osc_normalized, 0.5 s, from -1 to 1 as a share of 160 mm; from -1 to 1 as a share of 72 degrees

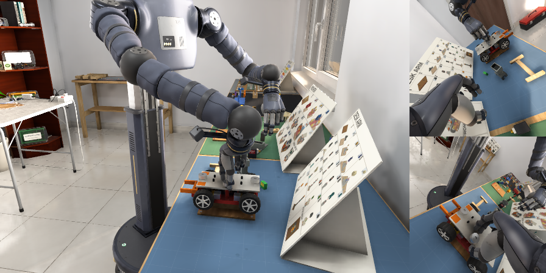R 558 -174 855, 0 2 -100, -78 63 1, 37, tips 15 21 124, 24 73 125, 6 73 125, -10 40 66, -22 39 59. L 449 169 895, 0 0 -100, -67 74 0, 37, tips 14 -20 125, 23 -73 125, 7 -73 125, -10 -40 66, -21 -39 59. Base. Camera 995 -687 1216, -68 66 -33, 70 72 0

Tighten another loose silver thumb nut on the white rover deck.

[0.007, 0.002, -0.011, 0.002, 0.003, 0.102, 0.24, 0.000, 0.000, 0.000, 0.000, 0.000, 0.000, 0.000, 0.000, 0.000, 0.000, 0.000, 0.000, 0.000, 0.000, 0.000, 0.000, 0.000, 0.000, 0.000, 0.000, 0.000, 0.22, 0.000, 0.000, 0.000, 0.000, 0.000, 0.000, 0.000, 0.000, 0.000, 0.000, 0.000, 0.000, 0.000, 0.000, 0.000, 0.000, 0.000, 0.000]
